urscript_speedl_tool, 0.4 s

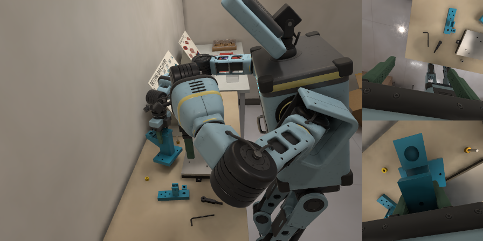R -158 698 1014, 0 100 0, 48 0 88, 40. L -15 468 645, 2 100 -1, 15 1 99, 110. Base. Camera 851, -6 52 86, 99 11 0

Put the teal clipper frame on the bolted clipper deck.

speedl(in_tool([-0.186, 0.058, -0.037, 0.01, 0.00, 1.48]), a=5) # right
rq_move(186) # right
speedl(in_tool([0.000, 0.000, 0.000, 0.00, 0.00, 0.00]), a=5) # left
rq_move(0) # left
set_base([0.000, 0.000, 0.000])
